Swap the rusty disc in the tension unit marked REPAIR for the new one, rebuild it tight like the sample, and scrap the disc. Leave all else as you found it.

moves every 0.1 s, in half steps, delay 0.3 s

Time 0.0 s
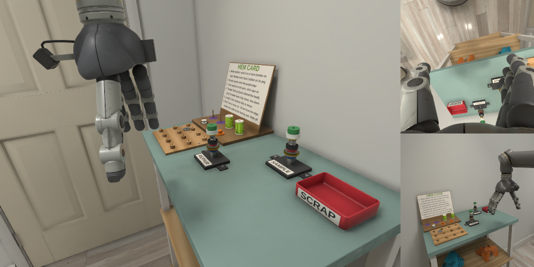C522 R466531330500600500492500600152t500408676i530590678m500590678r470590678e380480284

hold
B503500502
B512500509
B524500517
B535501526
R502502502 B544501533
B552502538
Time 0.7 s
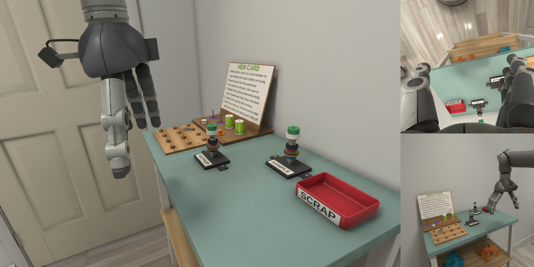C522 R469531334500600500489500599152t500408676i530590678m500590678r470590678e385480286

B559502542
B563503545
R500500500 B564503546
B564503545
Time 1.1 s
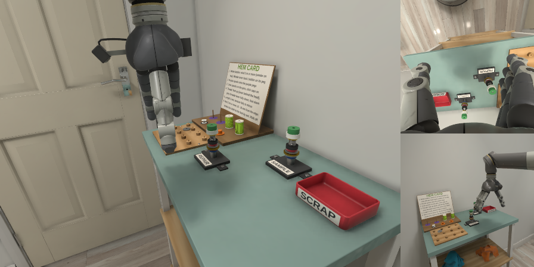C522 R481531351500600500479500598152t500408676i530590678m500590678r470590678e399480293

B561502543
B557502541
B550502537
B541502530
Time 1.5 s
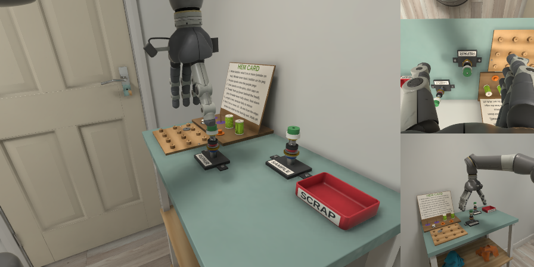C522 R497531380500600500464500593152t500408676i530590678m500590678r470590678e427480312

B531501521
B520501513
R500498496 B509500506
hold
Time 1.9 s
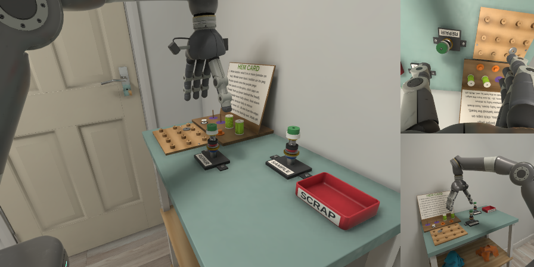C522 R504531399500600500455500590152t500408676i530590678m500590678r470590678e441480325

R500498498
hold
hold
hold
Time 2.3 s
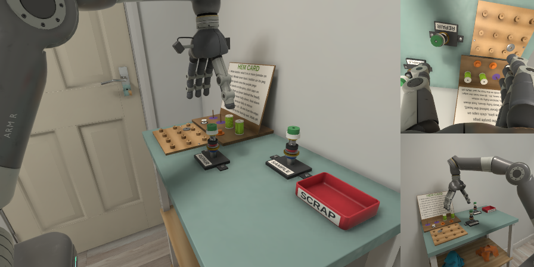C522 R505531401500600500455500589152t500408676i530590678m500590678r470590678e443480326

hold
Ri500505498r500505498
Ri500516492r500516492
Ri500522488r500522488
Ri500522486r500522486
Ri500516489r500516489
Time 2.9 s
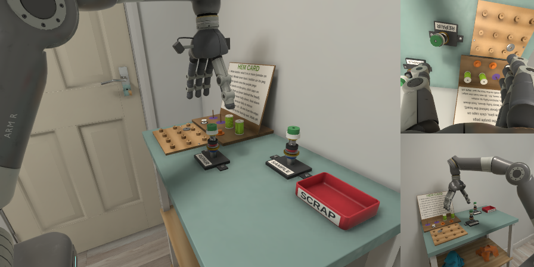C522 R505531401500600500455500589152t500408676i530591678m500590678r470591678e443480326

Ri500512491r500512491
Ri500508494r500508494
Ri500505496r500505496
R502500498500502500500t500503500m500497500
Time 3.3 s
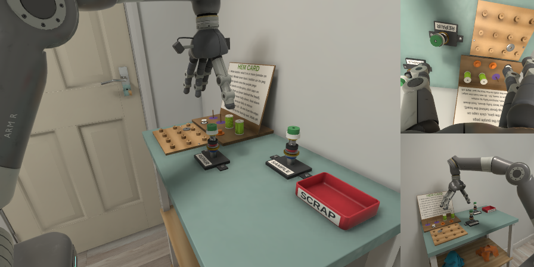C522 R505531401500600500455500589152t500407676i530618662m500590678r470618662e443480326

R500500498500510500500t500512500m500489500
R500500496500520500500m500489500
R498500494500534500500t500510499m500490499
R500500490500550500500t500508499m500490499
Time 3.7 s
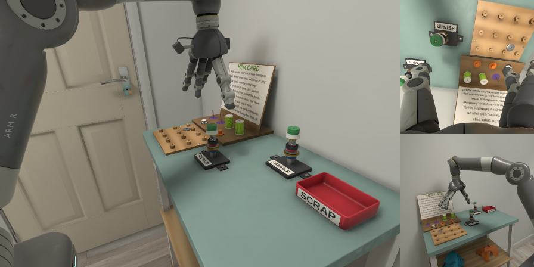C522 R505531401500600500455500589152t500408676i530624657m500589678r470624657e443480326

R500500488500564500500t500507500m500489500
R498498488500574500500t500507500m500488500
R497498486500578500500t500507500m500488500
R497500486500580500500t500507500m500488500
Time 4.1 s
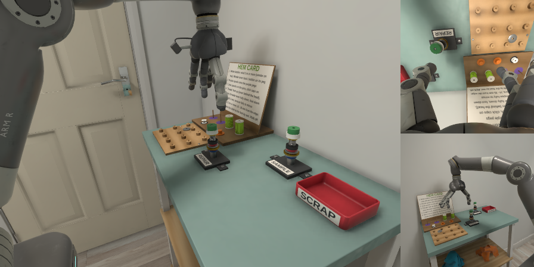C522 R505531399500600500480500598129t500422676i530625657m500574678r470625657e442480326

R497500486500580500500t500508500m500488500
R499498486500580500500t500508499m500488500
R497498486500580500500t500509500m500488500
R498500488500580500500t500509500m500488500
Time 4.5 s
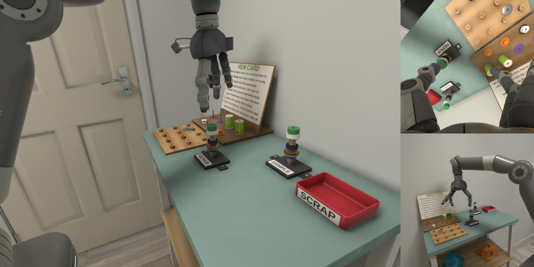C522 R505531396500600500545500589104t500431676i530625657m500558678r470625657e438478324

R499500486500580500500t500510500m500488500
R499500486500580500500t500510500m500488500
R497500486500578500500t500510500m500488500
R497500486500578500500t500511500m500495500
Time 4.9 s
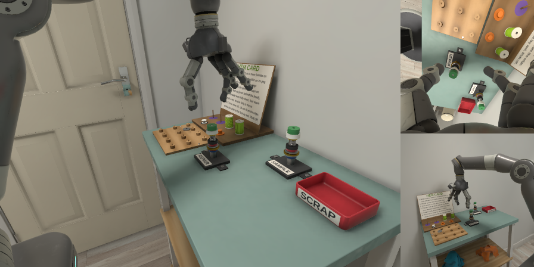C522 R504531393500600500589500546079t500440676i530625657m500543678r470625657e436477323

R497500486500580500500t500511500m500495500
R497500486500580500500t500512500m500497500
R497498486500580500500t500512500m500497500
R497498486500580500500t500512500
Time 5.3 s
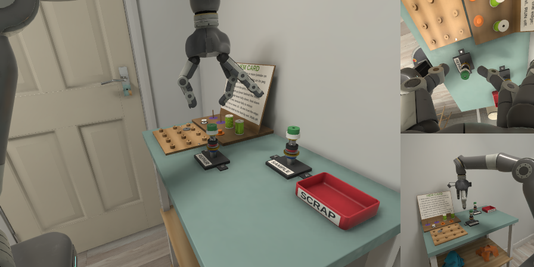C522 R504531390500600500599500487056t500452676i530625657m500532678r470625657e433476322

R500500488500580500500t500504499i500499501m500492498r500499501
R500500488500580500500t500503500i500500499m500499500r500500499
R497500486500580500500t500504499i500499500m500496499r500499500
R497500484498580500500t500510498i500495504m500490497r500495504
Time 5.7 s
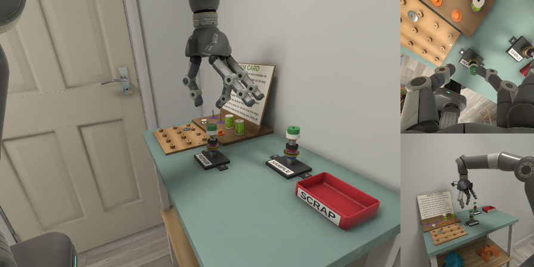C522 R503531387500600500578500437041t500464676i530625657m500529678r470625657e431475321

R499498486498580500500t500501500i500501499m500501501r500501499
R500500488500580500500t500500501m500506502
R497500486500580500500m500508502
R497500486500578500500
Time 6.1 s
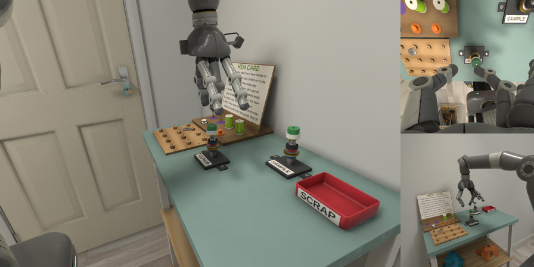C522 R503531384500600500519500402026t500471675i530622659m500520676r470622659e429474320

R499500486500578500500
R497498486500578500500
R498498488500570500500
R500500490500560500500
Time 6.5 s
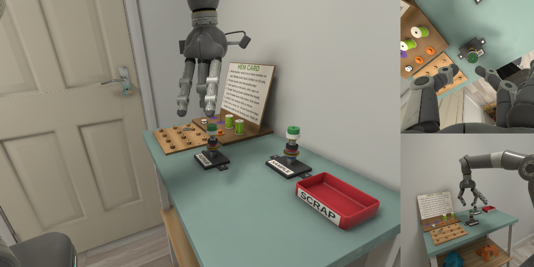C522 R503531382500600500466500406035t500469676i530624657m500528678r470624657e428473318

R500500492500544500500
R500500496500528500500
R500500498498514500500
hold
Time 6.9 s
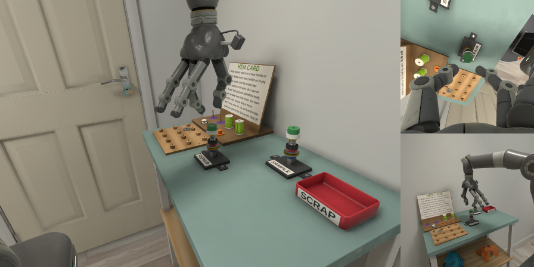C522 R502531379500600500420500440035t500469676i530624657m500528678r470624657e426473317

R500500500500500500500
hold
hold
R502510498
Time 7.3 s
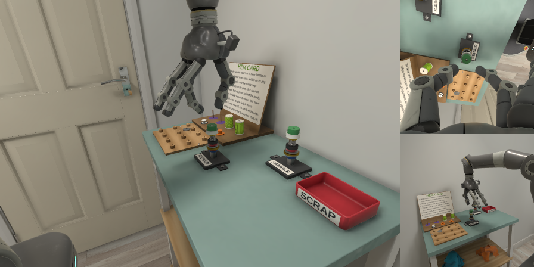C522 R502531378500600500415500448035t500469676i530624657m500528678r470624657e426473317

R502522498
R502540498
R504554498
R502548498
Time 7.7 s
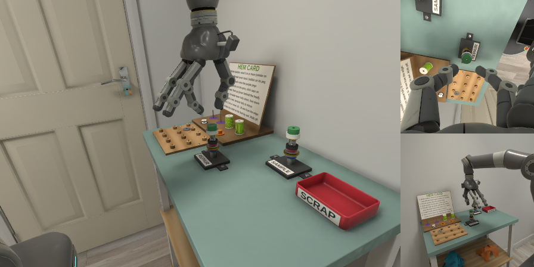C522 R502533378500600500415500448035t500469676i530624657m500528678r470624657e426473317

R500532498
R498514498
R500504500
hold
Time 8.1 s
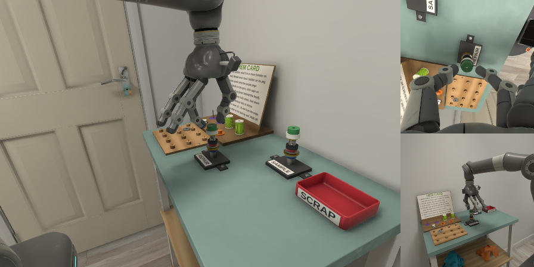C522 R503542378500600500415500448035t500469676i530624657m500528678r470624657e426473317

hold
Rt500504500m500497500
Rt500513500m500488500
Rt500513500m500488500
Rt500505500m500496500
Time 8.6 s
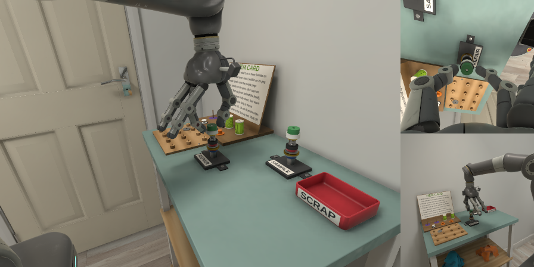C522 R503544378500600500415500448034t500470676i530624657m500528678r470624657e425472316

Rt500507496i500498502m500490495r500498502
Rt500515493i500496504m500477489r500496504
R500500500500496500500t500522489i500493506m500468483r500493506
R500498500500468500500i500492506r500492506
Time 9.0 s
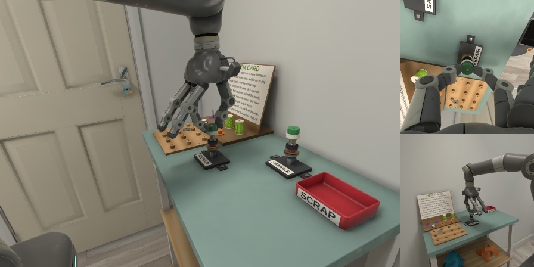C522 R503544378500600500415500448022t500476677i530624657m500521679r470624657e425472317

R500498500500432500500t500523490i500492506m500467484r500492506
R500498498500412500500i500492506r500492506
R500498498500404500500i500492505r500492505
R500498500502402500500i500492505r500492505
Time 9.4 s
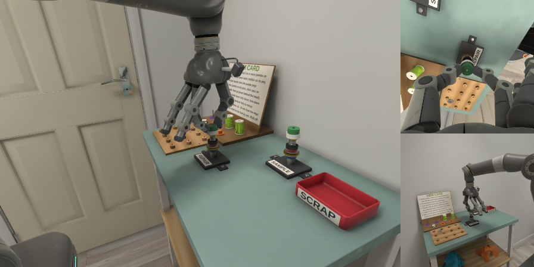C522 R503544378500600500425500434019t500477675i530617663m500520677r470616663e426473317

R500498500502402500500i500492505r500492505
R500496500500400500500i500492505r500492505
R500496500500400500500i500492504r500492504
R500498500502402500500i500492504r500492504
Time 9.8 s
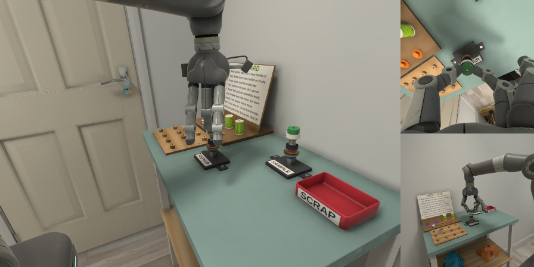C522 R503544378499600500489500401019t500477675i530607670m500520677r470607670e426472316

R500498500502402500500
R500496502500402500500
R500496502500402500500
R500498502500402500500
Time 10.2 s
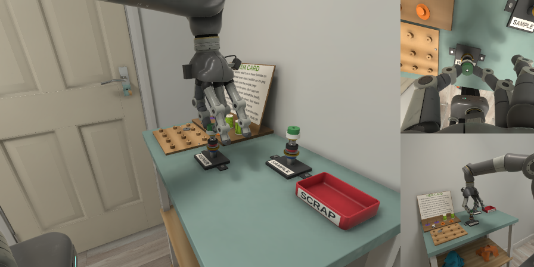C522 R503544377500600500561500420019t500477675i530597675m500520677r470597675e427472315

R498498502500402500500
R498496502500402500500
R498496502500400502500
R498498502500400502500
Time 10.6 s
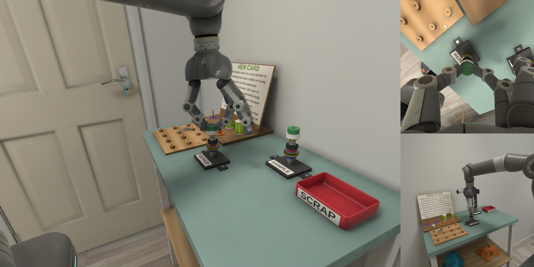C522 R503544377500600500600500493019t500478675i530596676m500520677r470596676e427472314

R498498502500402502500
R498496502500402500500
R498496502500402500500
R496498502500402502500
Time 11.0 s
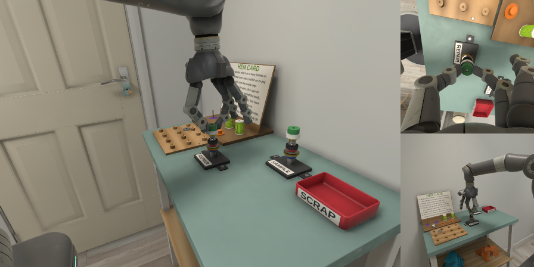C522 R503544377500600500577500564019t500477675i530595676m500520677r470595676e428472313

R496498502500402502500
R496496502500402500500
R496496502500402500500
R498498500500402500500
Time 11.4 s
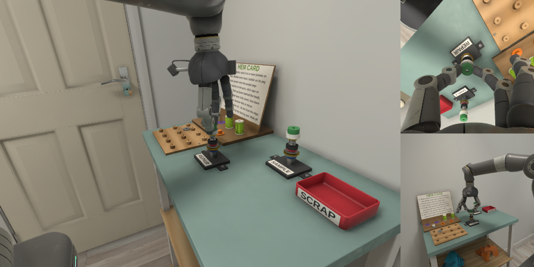C522 R503544378500600500513500599019t500477675i530595676m500520677r470595676e429472313

R498498500500402500500
R498496500498402500500
R498496500498402500500
R498496500500402500500
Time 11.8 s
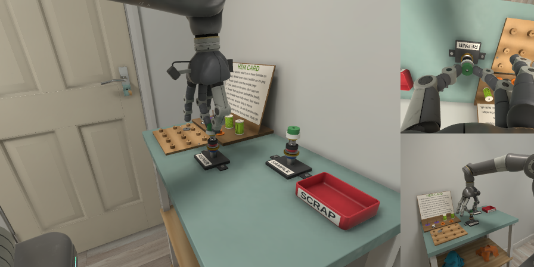C522 R503544378500600501441500581019t500477675i530595676m500520677r470595676e429472312

R498496498500400500500
R498496498500416500500
R498496500500456500500
hold
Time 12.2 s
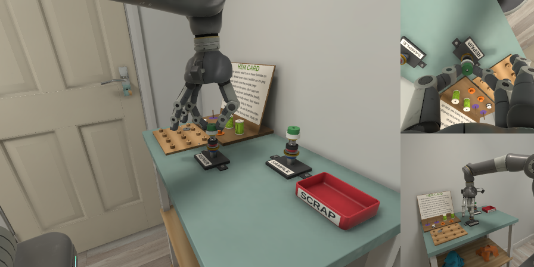C522 R503544378500600500402500517019t500477675i530595676m500520677r470595676e430472311

hold
Rt500519492i500499500m500472487r500499500
Rt500508497m500488496
Rt500499500i500501500m500501500r500501500
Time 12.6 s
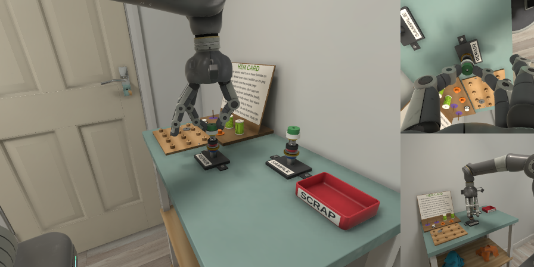C522 R503544378500600500400500498019t500477675i530595676m500520677r470595676e430472311

Rt500498500i500501500m500502500r500501500
R500498498t500498500m500503500
Rt500498500
hold
hold
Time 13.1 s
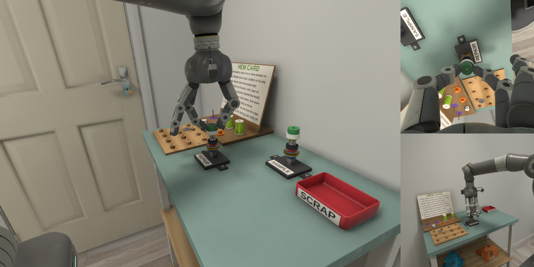C522 R503543378500600500400500498025t500474676i530596676m500522678r470596676e430472311

R500500500500502500500i500513493m500502500r500513493
R500500500500530500500t500499500i500519489r500519489
R500500500500566500500i500522486r500522486
R500500500500588500500i500516489r500516489
R500500500500596500500i500510492r500510492
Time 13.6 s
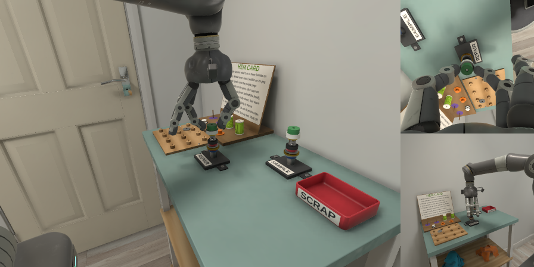C522 R503543378500600500400500508029t500473676i530607670m500525678r470607670e430472311

R500500500500598500500
R500500500500598500500i500503497r500503497
R500500500500598500500i500504496r500504496
R500500500500598500500i500505496r500505496
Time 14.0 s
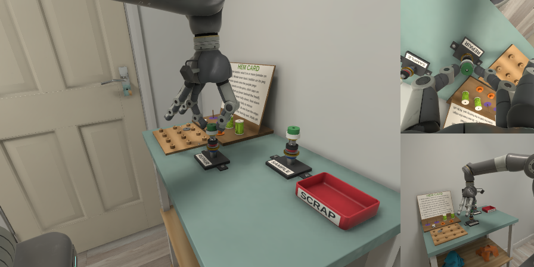C522 R503543378500600500430500571030t500472676i530621660m500525678r470621660e429472312

R500500500500598500500
R500500498500598500500i500503497r500503497
R500500498500598500500
R500500500500598500500
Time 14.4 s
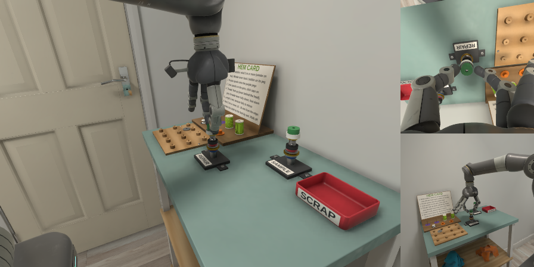C522 R503543378500600500497500600030t500472676i530624658m500525678r470624658e429472312

R500500500500598500500
R500500500500598500500
R498500500500598500500
R498500500500598500500
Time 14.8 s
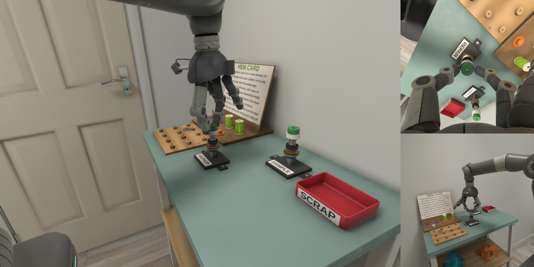C522 R503544378500600500567500574030t500472676i530625657m500525678r470625657e429472313

R500500500500598500500
R500500500500598500500
R500500500500600500500
R500500500500598498500
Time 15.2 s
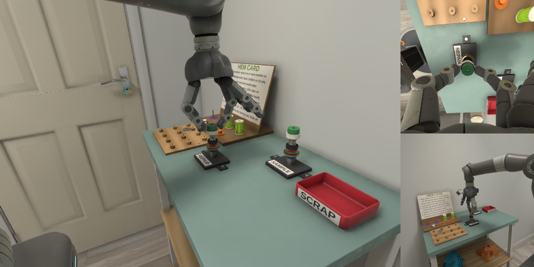C522 R503544378500600500600500508030t500472676i530625657m500525678r470625657e428472314

R500500500500598498500
R500500500500598500500
R500500500500598500500
R500500500500598500500e492500508
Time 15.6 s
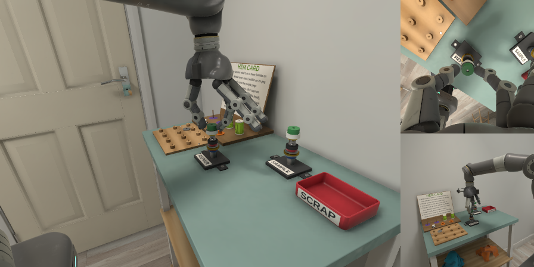C522 R503544378500600500583500445030t500472676i530625657m500525678r470625657e428472314

R500500500500598500500
R500500500500598500500
R502500498500598500500
R500500500500598500500
